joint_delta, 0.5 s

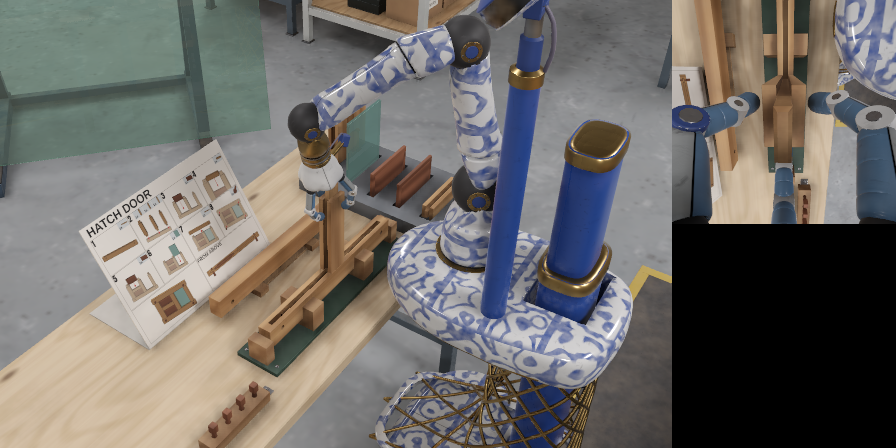R joints -26 4 18 117 -15 71 -97, 343 171 226, 0 -29 -96, -84 52 -16, 49, tips 0 -33 147, 29 16 146, -27 16 146. Torso joints 511. Base. Camera -423 1317 1286, 42 -65 -63, -84 -54 0

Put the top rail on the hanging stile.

R505473501453513568474507t500497499i503502500m496502500
